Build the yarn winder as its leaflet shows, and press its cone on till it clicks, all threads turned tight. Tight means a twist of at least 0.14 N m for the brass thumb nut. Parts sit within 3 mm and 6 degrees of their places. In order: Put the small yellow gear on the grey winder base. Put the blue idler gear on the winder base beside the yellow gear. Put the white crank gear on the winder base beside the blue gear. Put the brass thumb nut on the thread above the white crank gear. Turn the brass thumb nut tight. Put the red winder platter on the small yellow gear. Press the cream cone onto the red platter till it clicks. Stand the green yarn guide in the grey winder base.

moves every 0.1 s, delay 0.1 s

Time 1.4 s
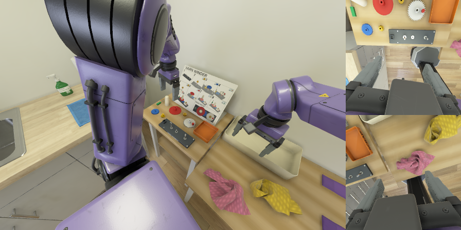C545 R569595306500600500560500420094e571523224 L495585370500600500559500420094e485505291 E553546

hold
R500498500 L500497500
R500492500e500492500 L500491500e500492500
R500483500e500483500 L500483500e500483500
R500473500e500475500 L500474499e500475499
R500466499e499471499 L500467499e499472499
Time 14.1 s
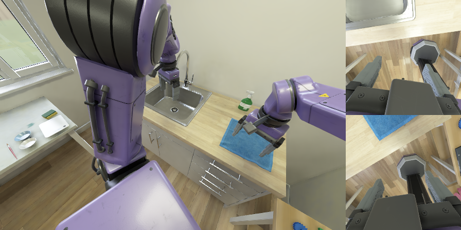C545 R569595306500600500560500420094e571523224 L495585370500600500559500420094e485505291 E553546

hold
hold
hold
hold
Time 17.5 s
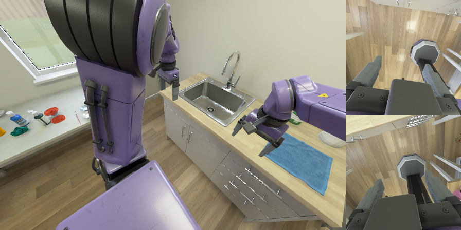C545 R568595306500600500560500420094e572523224 L494585370500600500559500420094e485505291 E553546

B501500559
B500500547
B500500531
L501500499 B500500514
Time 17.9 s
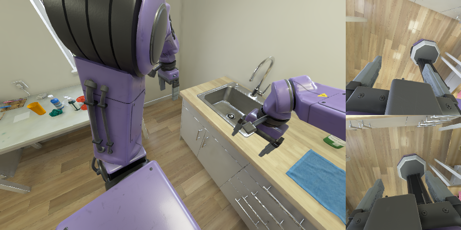C545 R568595306500600500560500420094e571523224 L494585370500600500559500420094e485505290 E553546

R502499498 L503499499 B502500499
B506500487
B513500477
R503501500 L504500500 B518499468
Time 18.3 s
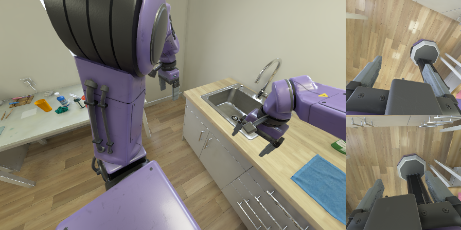C545 R569595306500600500560500420094e572523224 L495585370500600500559500420094e486505291 E553546

B523499459
R503501500 B528499452
B532498445
L502500499 B536498437
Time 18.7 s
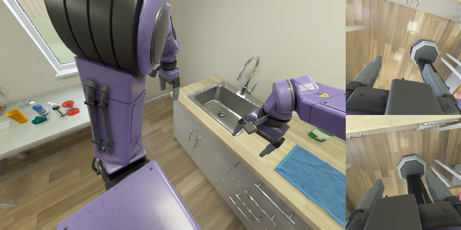C545 R569595306500600500560500420094e572523224 L495585370500600500559500420094e485505290 E553546

L503500499 B539497431
R502501499 B543497427
B545497423
B547496421
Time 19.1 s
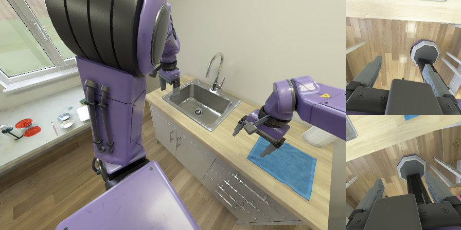C545 R569595306500600500560500420094e572522224 L495585370500600500559500420094e485505290 E553546

R501500499 B547496417
B548496416
L501499498 B548496417
B548496417
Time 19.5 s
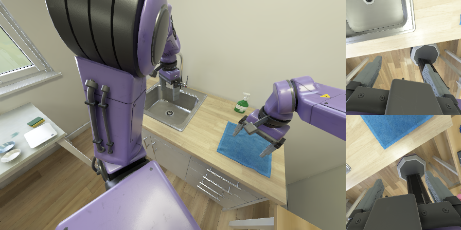C545 R569595306500600500560500420094e571522223 L495585370500600500559500420094e485505290 E553546

B547496420
B545496424
B542496428
B538497434
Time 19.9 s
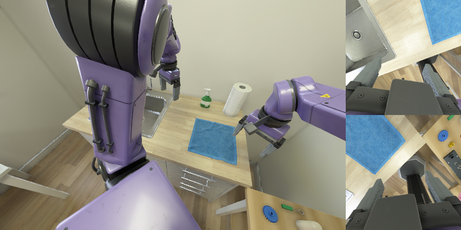C545 R569595306500600500560500420094e573522222 L495585370500600500559500420094e489505292 E553546

B535497441
B531498447
L498499499 B527498454
B522498463
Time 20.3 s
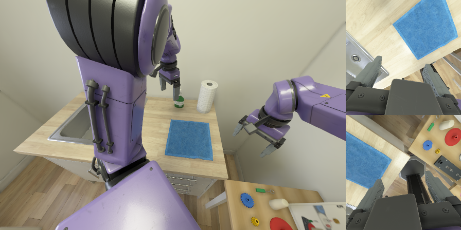C545 R569595306500600500560500420094e571522224 L495585370500600500559500420094e485505291 E553546

R498499500 L497499499 B517499471
B511499481
B506499489
R496499500 L496500499 B502499492
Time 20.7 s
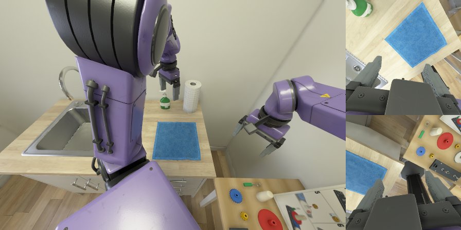C545 R569595306500600500560500420094e571523224 L495585370500600500559500420094e485505291 E553546

B500499485
B499499471
R502500499 B500499456
L504499499 B500499444
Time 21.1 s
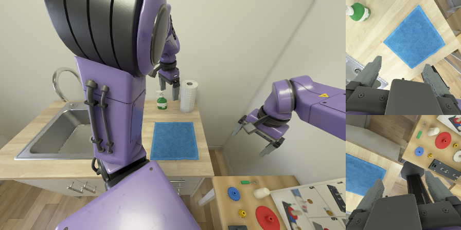C545 R569595306500600500560500420094e572523223 L495585370500600500559500420094e486505290 E553546

R504500497 B500499436
R502500498 L503499499 B500499429
B500499424
B499499423
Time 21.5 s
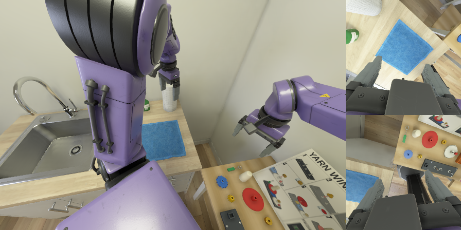C545 R569595306500600500560500420094e571523224 L495585370500600500560500420094e485505291 E553546

B499499424
B499499427
B500499433
B499499442
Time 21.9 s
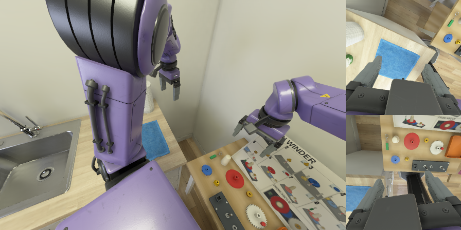C545 R569595306500600500560500420094e571523224 L495585370500600500559500420094e485505291 E553546

B499499453
L498500500 B499499466
L497500500 B499499480
R498500501
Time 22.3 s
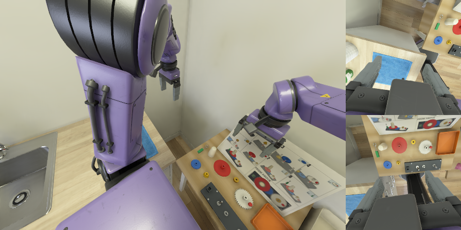C545 R569595306500600500560500420094e571523224 L495585370500600500559500420094e485505291 E553546

L497500501
hold
hold
hold
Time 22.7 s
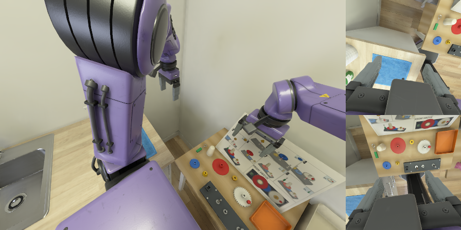C545 R569595306500600500560500420094e571523224 L495585370500600500559500420094e485505291 E553546

hold
B500500500 E495501
E476503
E445506
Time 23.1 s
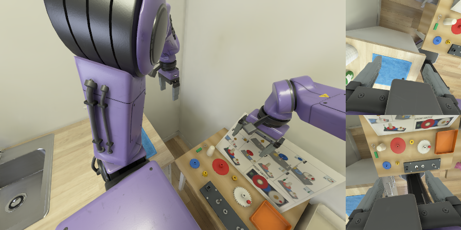C545 R568595306500600500560500420094e571523224 L494585370500600500560500420094e484505291 E553546

E410510
E381513
E365515
E365516
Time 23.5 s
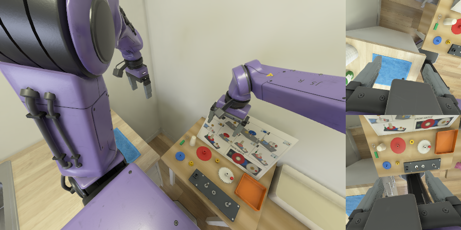C547 R543595324500600500581500441094e570522247 L453584363500600500581500441094e467504284 E536548

E379514
E408511
E444506
hold
